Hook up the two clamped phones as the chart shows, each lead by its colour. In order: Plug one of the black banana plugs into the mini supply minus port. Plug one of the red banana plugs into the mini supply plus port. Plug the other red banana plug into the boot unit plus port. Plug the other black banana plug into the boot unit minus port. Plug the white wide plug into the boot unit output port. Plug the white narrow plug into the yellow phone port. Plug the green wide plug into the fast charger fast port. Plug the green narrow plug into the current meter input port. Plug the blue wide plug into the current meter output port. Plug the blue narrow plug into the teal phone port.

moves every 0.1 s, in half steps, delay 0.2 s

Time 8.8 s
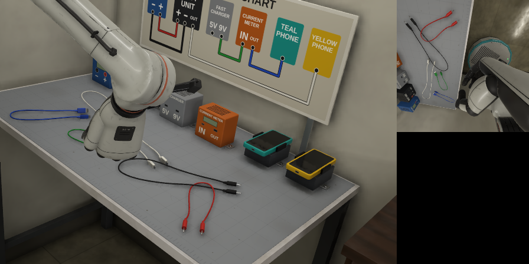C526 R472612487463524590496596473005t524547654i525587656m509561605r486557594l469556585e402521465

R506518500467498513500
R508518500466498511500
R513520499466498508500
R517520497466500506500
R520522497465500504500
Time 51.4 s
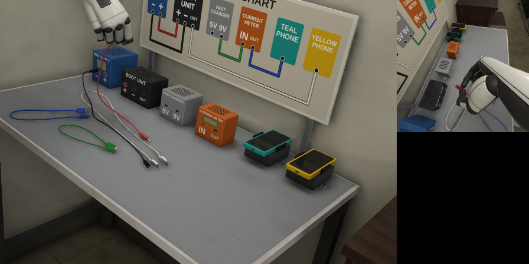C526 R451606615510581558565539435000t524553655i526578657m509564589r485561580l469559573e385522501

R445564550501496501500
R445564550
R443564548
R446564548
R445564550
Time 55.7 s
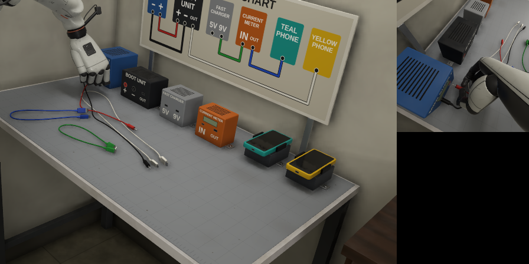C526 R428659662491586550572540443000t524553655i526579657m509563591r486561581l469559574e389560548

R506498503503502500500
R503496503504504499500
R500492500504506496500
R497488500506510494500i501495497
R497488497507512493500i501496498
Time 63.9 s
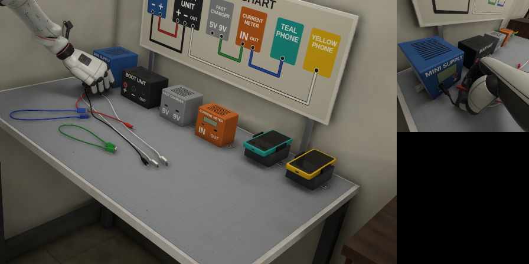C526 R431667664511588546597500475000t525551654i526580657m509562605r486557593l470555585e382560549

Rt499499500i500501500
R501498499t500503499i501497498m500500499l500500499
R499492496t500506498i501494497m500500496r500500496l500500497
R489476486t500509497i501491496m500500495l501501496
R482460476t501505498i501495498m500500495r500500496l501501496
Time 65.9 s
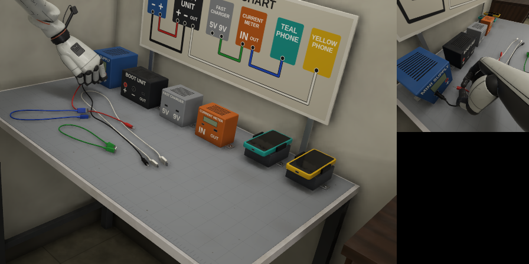C526 R426656658508586551584522450000t524552655i526577657m509563590r486561580l469559573e382553545

R501496499508524517500i502492496
R503494503507522516500
R507496507504514513500m500501499
R508496508503508508500
R510498507
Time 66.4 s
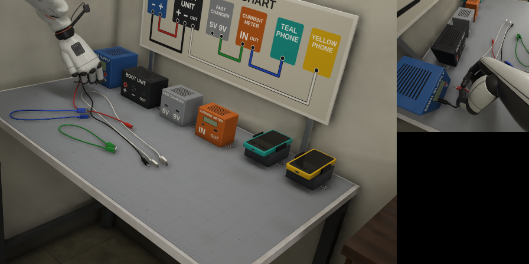C526 R426656659507583555568537437000t525552655i527577657m509563589r486561580l468559572e384555546

R506496506
R504496501t501507497r500501499
Rt500505498i500495497
Rt500504498i500496498m500499501r499500500l501500501
Rm500499502r500499501
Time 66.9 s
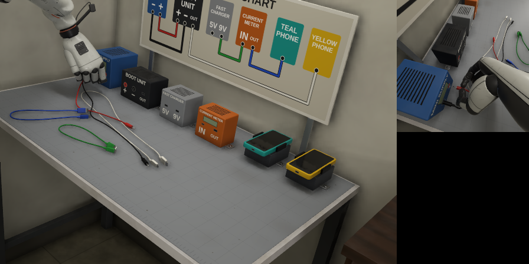C526 R428656661506583556566539435000t525552655i527577657m509564589r486561579l468559572e385558547

R499498499500502500500
R503498506499504501500r500500501l501500501
R507498510499504501500
R510498510499504501500
R508496508500502503500m500500501
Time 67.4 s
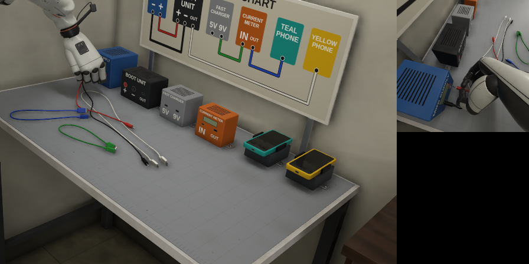C526 R428656662507583555564539434000t524552655i526577657m509563590r486561581l469559573e385559548

R507496507
R506496506
R503498503
R504498501
Rt501505498i501495497
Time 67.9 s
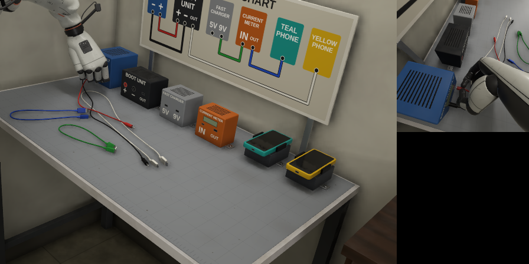C526 R430656665506584554563539433000t524552654i526577657m509563591r486561581l469559573e387564551

Ri501494497m500500499r500500499
Rt502506498l500500499
Rt502507497i501493496m500501498r500500498
Rt502510496i502490495m500500499r500500499
Rt503515493i503485491m500500501l501500501
Rt503518491i503483489m500500501l501500500
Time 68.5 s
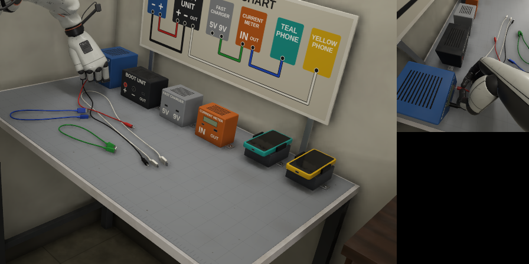C526 R431656665506583555563539433000t524552654i526577657m509564589r486561580l468559572e387564551

R506496503i504483489m500501500
R507496507t503518491i503482489m500500499
R508496508
R510500507
R511498508
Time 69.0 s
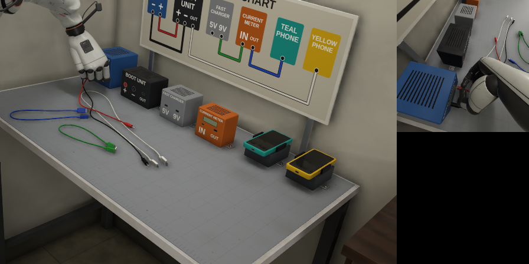C526 R431656666506584555563539433000t523553654i526577657m510564589r486561580l469559572e387566552

R513496510
R516496513
R517496514501500499500
hold
hold
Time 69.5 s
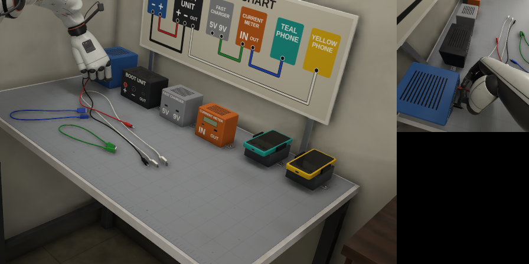C526 R433656668506584554563539433000t521553654i526577657m510564589r486561580l469559572e388568553

hold
hold
R508496503
R504496499
R501498496
R499498493
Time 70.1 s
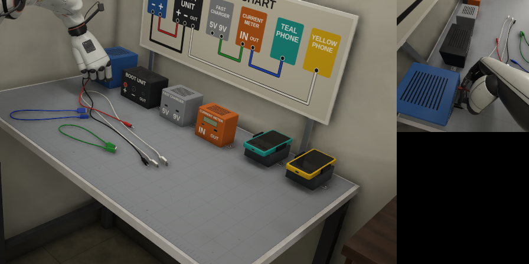C526 R433656668506583555563539433000t521553654i526577657m510564589r486561580l469559572e388568552

hold
hold
Rt504514493i503487492
Rt501505498i501495498
Rt500499500i500501500
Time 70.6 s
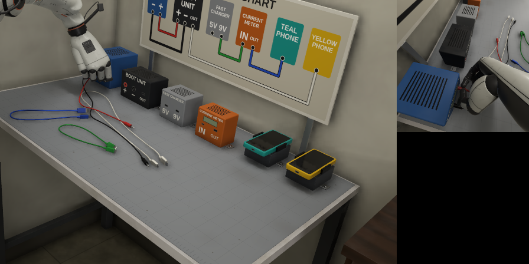C526 R433656667506583555563539433000t522553655i526577657m510564589r486561580l469559572e388567552

hold
Rt500498500i499502500
Rt500497500i499503500
Rt500494500i499507500m500499502r500499502l500499502
Rt501492500i499508500m500499508r500498506l501497504
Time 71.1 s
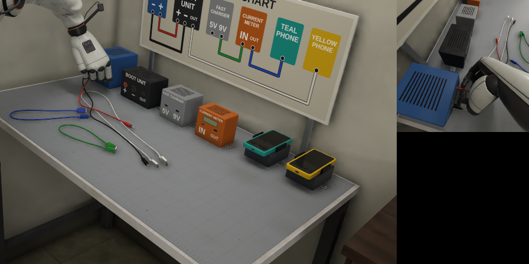C526 R433656667506583555563539433000t522551655i526578657m509564589r486561580l469559572e388567552

Rt502496500m500499508r500499504l501498507
Rt502501500m499500509r500498509l501499504
Ri500501499m499500507l500500502
Ri500500499m500499505r500499506l500500502
R499494496m500500503r500500503
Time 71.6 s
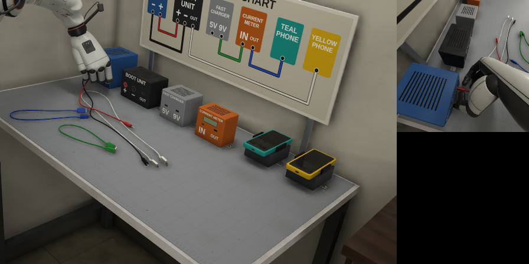C526 R433656667506583555563539433007t524546655i525588657m509562601r486557590l469556579e388567552

R497486492m500500503l501500502
R494478486l501500502
R489470480l501500502
R484466479l500500502
R482464479l500500502
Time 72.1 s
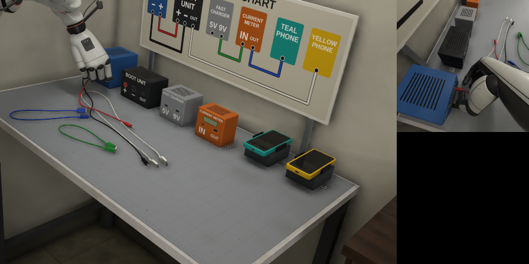C526 R432653665506583555563539433007t524546655i525588657m509561605r486557593l470556582e387564551

R480468480l500499502
R482474484
R486482489
hold
R499496496
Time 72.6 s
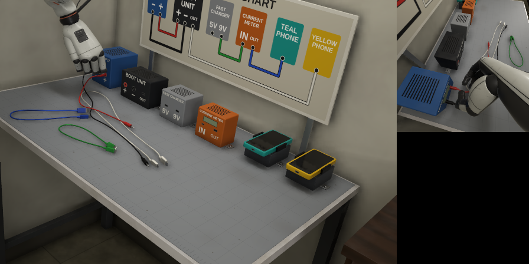C526 R427645661507583555563539433007t524546655i525588657m509561605r486557593l469555585e385555545

hold
hold
R513498476496514499500
R524500453490528499500
R527500445489534497500
R527498445489534497500
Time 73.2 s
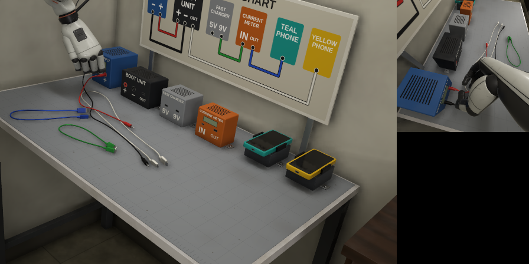C526 R429645657511585552558537428007t524546655i525588657m509561605r486557593l469555585e385555546

R528498446489534497500
R530496445487536496500
R530496445487536496500
R530496445489534497500
R530498445489534497500
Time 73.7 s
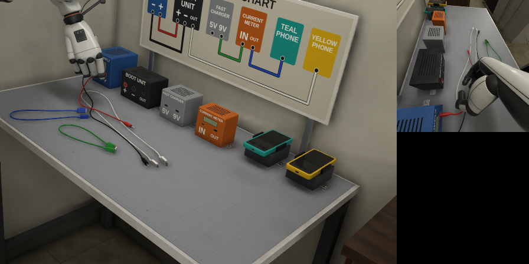C526 R436645643526588539536529411007t524546655i525588657m509561605r486557593l469555585e387558547

R530498445487534496500
R528500446487534496500
R530502445489536497500
R531502443489536497500
R530504445487534496500
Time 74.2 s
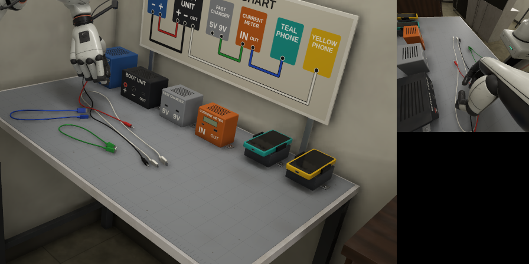C526 R445644626538591517503518402007t524546655i525588657m509561605r486557593l469555585e393563549

R530510445487534496500
R530518445487534496500
R531528443487534496500
R531536443489534497500
R530542445489534497500
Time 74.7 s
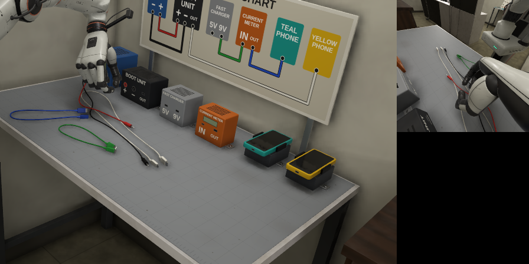C526 R454647611542590495472508404007t524546655i525588657m509561605r486557593l469555585e401571551

R525542452490530499500
R518534465493522499500
R511522475496514499500
R504510484
hold
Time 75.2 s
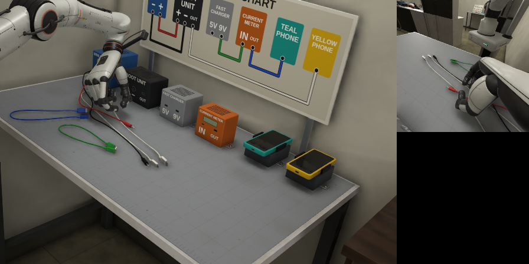C526 R460657599540589477449501414007t524546655i525588657m509561605r486557593l469555585e408580551

hold
hold
R517508494500506500500
R534520489500514500500
R537528486500514500500
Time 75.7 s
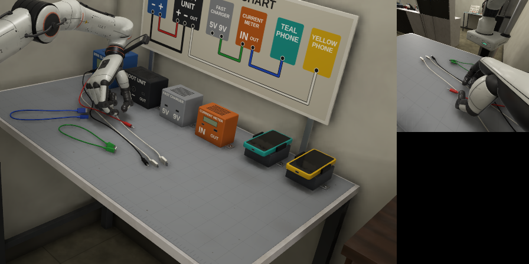C526 R461659597540588475446500416007t524546655i525588657m509561605r486557593l469555585e409580551

R527524490500510500500
R516520493
R508518494
R504512496
R501506496
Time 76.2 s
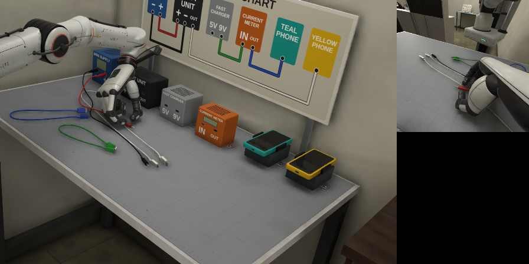C526 R469666595537588471439499421007t524546655i525588657m509561605r486557593l469555585e415593552

R500502497
hold
Ri500499501
R500502497
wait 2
R501498499t500503500i500500501
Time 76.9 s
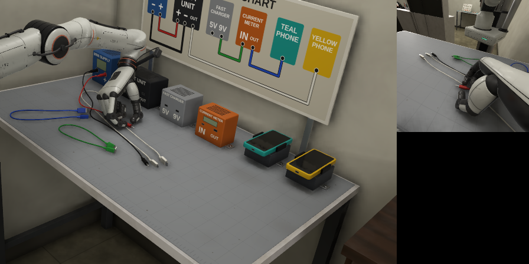C526 R469667595537588471439500421006t524546655i525587656m509561605r486557593l469555585e415594552

R501496499t500502499i500498500m500500499l501500499
Rt501507497i501492497m500500496r500500497l501501497
R501498499t500500499i500498499m500501500r500500501l501500500
R500500500t501505498i501495498m500501499r500500499l500500499
R500504497t500498502i500501502m500500503r500500502l500500502
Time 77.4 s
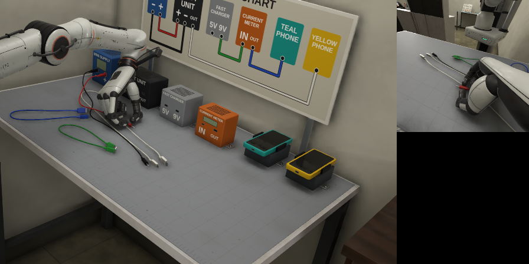C526 R469667595537588471439500421000t525551653i526583655m509561603r486557592l470556583e416595552

R500506497t500501500i500498500m500500501r500500499l500501500
R500504497t499497502i499502502m500500502r500500501l500500501
hold
Ri499503502
Ri499503503
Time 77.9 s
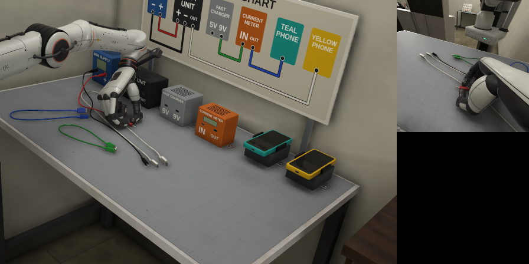C526 R469667595537588471439500421000t525551654i526583655m509562605r486557594l470555585e416596552

hold
R499504499i499503503
R496502501t500498501
R494500503i499504503
R493502501
Rt500500499
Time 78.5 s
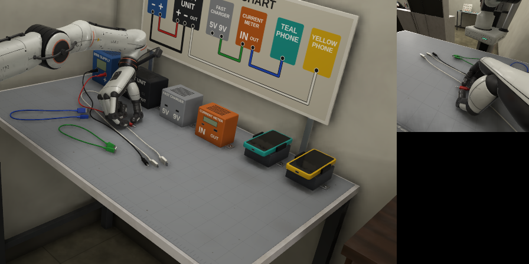C526 R469667595537588472439500421002t525549655i526583656m509562605r486557594l470555585e416597552

hold
Rt500501500i498503502
hold
Rt500505500i500496500
Ri501495500
R494504500t499504500i500498500
Rt500503500i500500499
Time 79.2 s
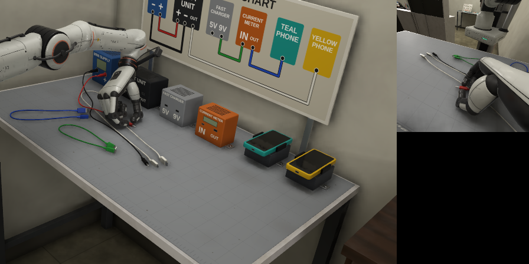C526 R469667596537588471439500420001t525551655i525583657m509562605r486557594l470555585e415597552

Rt500503500
Rt500499499i500498499
R496502499t500501498i500495499m500500498r500500498l501500498
R496498499m500500496r500500496l501501497
R496488499m500499495r500500496l501500496
